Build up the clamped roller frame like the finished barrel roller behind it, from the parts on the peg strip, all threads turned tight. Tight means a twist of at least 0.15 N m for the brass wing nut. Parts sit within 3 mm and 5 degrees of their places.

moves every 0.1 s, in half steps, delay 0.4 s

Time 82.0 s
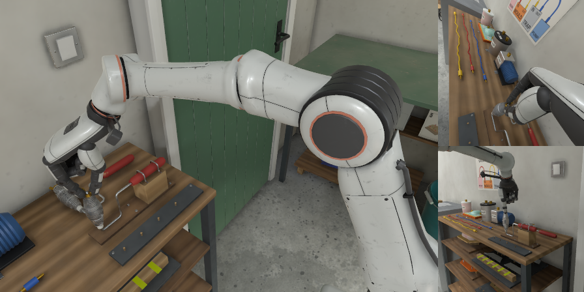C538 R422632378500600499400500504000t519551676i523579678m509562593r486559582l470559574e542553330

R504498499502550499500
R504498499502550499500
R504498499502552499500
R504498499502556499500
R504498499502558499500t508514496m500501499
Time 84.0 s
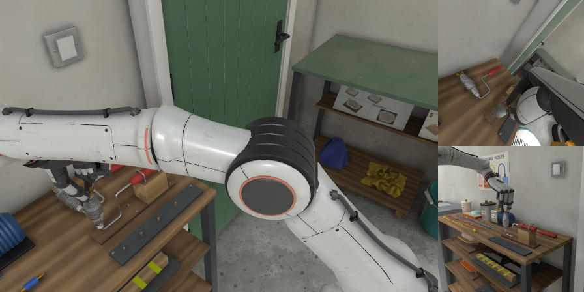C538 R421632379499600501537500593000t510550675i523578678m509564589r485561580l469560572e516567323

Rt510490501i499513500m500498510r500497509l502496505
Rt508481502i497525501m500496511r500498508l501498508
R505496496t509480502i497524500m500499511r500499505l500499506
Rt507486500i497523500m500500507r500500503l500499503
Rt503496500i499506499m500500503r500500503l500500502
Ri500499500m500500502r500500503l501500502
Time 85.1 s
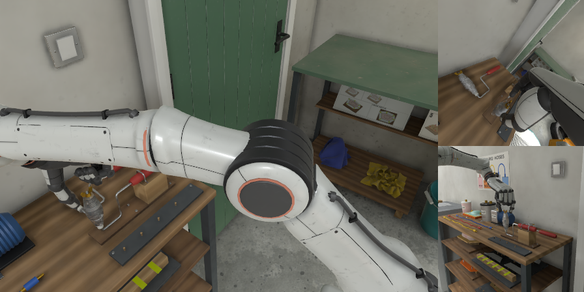C538 R422632378499600501538500592031t522530677i521604678m509561605r486558591l469556582e516567323

R503488501
R504480501
R510470497501500502500
R517464495502500506500
R532462488504500513500
R545462482508500520500
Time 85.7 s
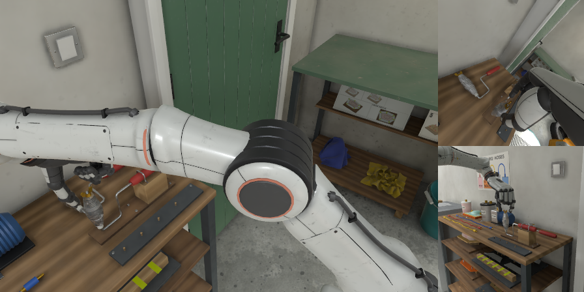C538 R422630378499600501538500592030t521530677i521603678m509561605r486557593l469555585e516567323

R557464476510500524500
R564468471511500528500
R565472473511500528500
R561476475510500524500
R546484479507500517500
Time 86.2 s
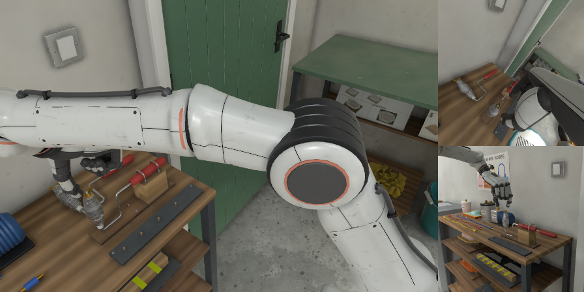C538 R430620374485599506538500592030t521530677i521603678m509561605r486557593l469555585e533554318

R532488488505500511500
R517494495
hold
hold
hold
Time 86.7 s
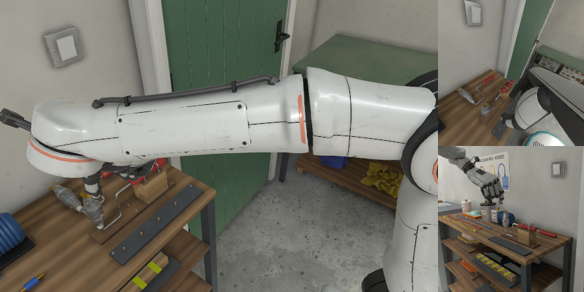C538 R443614369464592515538500593030t521530677i521603678m509561605r486557593l469555585e559546312

hold
hold
hold
hold
hold
hold
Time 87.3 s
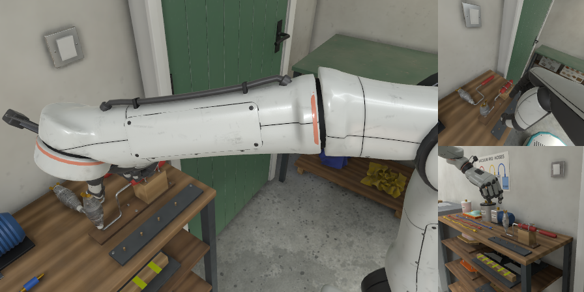C538 R443615369465593515538500593030t521530677i521603678m509561605r486557593l469555585e559546312

R502498499501500502500
hold
hold
hold
hold
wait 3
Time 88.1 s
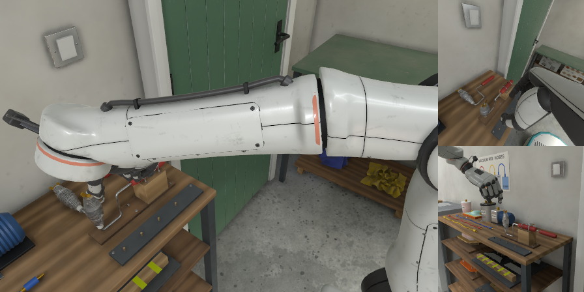C538 R443614368464592515538500593030t521530677i521603678m509561605r486557593l469555585e559545312

hold
hold
hold
hold
hold
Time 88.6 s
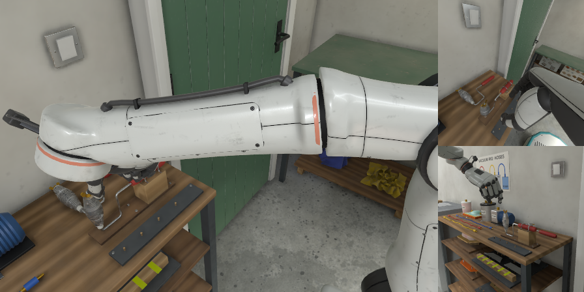C538 R443614368464592515538500593030t521530677i521603678m509561605r486557593l469555585e559545312

done
